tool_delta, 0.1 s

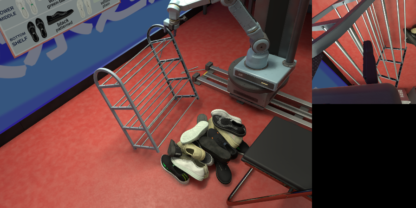R 21 974 1755, -8 99 6, 75 10 -65, 72. Base. Camera 1593, -7 67 74, 99 10 0

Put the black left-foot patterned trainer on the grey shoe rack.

R502505518489501502500 B499493500
